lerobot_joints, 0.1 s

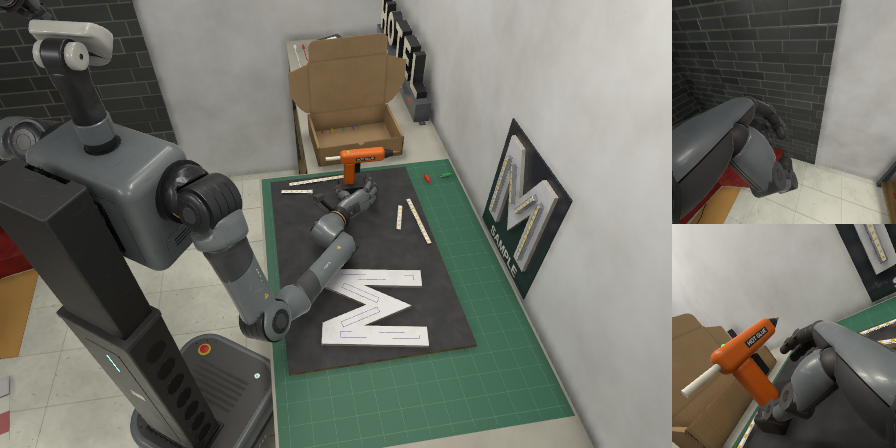R joints -15 24 1 95 -140 -6 -123, 575 -293 85, 83 51 -23, 55 -81 19, 76, tips 17 0 124, 28 93 125, 6 93 125, -17 93 121. L joints -40 81 82 102 -110 87 -110, 411 570 501, 55 -10 -83, -29 -95 -8, 12, tips 18 -26 107, 26 -66 109, 6 -44 75, -13 -40 67. Torso joints 700. Base. Camera -400 -739 1057, 60 32 -73, 45 -89 -1
{"right_j1.pos": -14.9, "right_j2.pos": 24.1, "right_j3.pos": 0.6, "right_j4.pos": 94.8, "right_j5.pos": -139.6, "right_j6.pos": -6.0, "right_j7.pos": -122.8, "right_grip.pos": 79, "right_thumb_x.pos": 16.9, "right_thumb_y.pos": 0.4, "right_thumb_z.pos": 123.6, "right_index_x.pos": 27.8, "right_index_y.pos": 92.8, "right_index_z.pos": 124.6, "right_middle_x.pos": 5.6, "right_middle_y.pos": 93.2, "right_middle_z.pos": 124.6, "right_ring_x.pos": -16.7, "right_ring_y.pos": 93.3, "right_ring_z.pos": 121.1, "left_j1.pos": -40.4, "left_j2.pos": 81.1, "left_j3.pos": 81.6, "left_j4.pos": 102.0, "left_j5.pos": -110.4, "left_j6.pos": 87.4, "left_j7.pos": -110.2, "left_grip.pos": 13, "left_thumb_x.pos": 17.5, "left_thumb_y.pos": -26.3, "left_thumb_z.pos": 107.2, "left_index_x.pos": 25.7, "left_index_y.pos": -66.3, "left_index_z.pos": 109.1, "left_middle_x.pos": 5.6, "left_middle_y.pos": -43.7, "left_middle_z.pos": 75.2, "left_ring_x.pos": -13.1, "left_ring_y.pos": -39.9, "left_ring_z.pos": 66.8, "t1.pos": 699.5, "forward.pos": 0.0, "left.pos": 0.0, "turn_left.pos": 0.0}

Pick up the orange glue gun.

{"right_j1.pos": -10.4, "right_j2.pos": 22.1, "right_j3.pos": -0.8, "right_j4.pos": 90.7, "right_j5.pos": -140.8, "right_j6.pos": -6.9, "right_j7.pos": -123.2, "right_grip.pos": 74, "right_thumb_x.pos": 16.9, "right_thumb_y.pos": 3.4, "right_thumb_z.pos": 123.6, "right_index_x.pos": 27.3, "right_index_y.pos": 88.8, "right_index_z.pos": 124.6, "right_middle_x.pos": 5.6, "right_middle_y.pos": 89.7, "right_middle_z.pos": 124.6, "right_ring_x.pos": -16.8, "right_ring_y.pos": 90.3, "right_ring_z.pos": 121.1, "left_j1.pos": -40.4, "left_j2.pos": 81.2, "left_j3.pos": 81.5, "left_j4.pos": 102.0, "left_j5.pos": -110.4, "left_j6.pos": 87.4, "left_j7.pos": -110.2, "left_grip.pos": 12, "left_thumb_x.pos": 17.4, "left_thumb_y.pos": -26.3, "left_thumb_z.pos": 107.0, "left_index_x.pos": 25.6, "left_index_y.pos": -66.2, "left_index_z.pos": 108.8, "left_middle_x.pos": 5.6, "left_middle_y.pos": -43.7, "left_middle_z.pos": 75.1, "left_ring_x.pos": -12.9, "left_ring_y.pos": -39.5, "left_ring_z.pos": 67.3, "t1.pos": 699.5, "forward.pos": -0.2, "left.pos": 0.0, "turn_left.pos": 0.0}
